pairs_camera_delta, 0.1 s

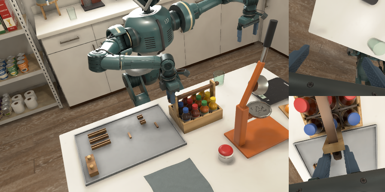R 129 16 1262, 14 78 60, 36 53 -77, 26. L 584 -341 1482, 15 78 61, -85 41 -32, 110. Base. Camera 1720, -15 -78 -61

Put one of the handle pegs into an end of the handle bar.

R: position x=-1 y=-7 z=-5 | L: position x=+0 y=+0 z=+0 | base forward=+0 left=+0 turn_left=+0.0
